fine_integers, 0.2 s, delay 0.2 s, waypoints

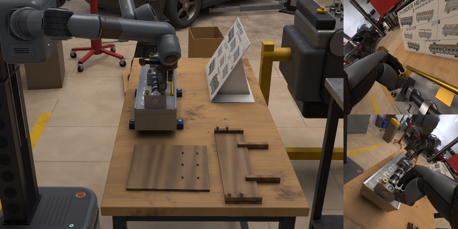R 575 -270 191, 0 8 -100, -9 99 8, 20, tips 17 29 123, 25 65 124, 6 65 124, -13 40 66. L 576 145 191, 4 6 -100, -50 -86 -7, 20, tips 17 -28 124, 25 -65 124, 6 -65 124, -13 -40 67. Base. Camera 618 -1826 865, 0 89 -45, 100 1 0
57476,-26959,19076,1461,-31359,-1194,2018,1684,2857,12340,2518,6517,12415,560,6534,12425,-1312,4028,6629,57610,14494,19081,-29703,7971,-344,2034,1708,-2839,12373,2517,-6522,12438,560,-6524,12426,-1311,-4022,6657,0,0,0

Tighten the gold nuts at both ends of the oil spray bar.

57630,-27031,18988,1379,-31336,-1082,1980,1706,2897,12345,2470,6537,12400,560,6568,12424,-1328,3993,6655,57823,14465,18962,-29636,8010,-343,2030,1719,-2848,12374,2472,-6444,12434,560,-6530,12423,-1334,-4025,6571,15,0,-2
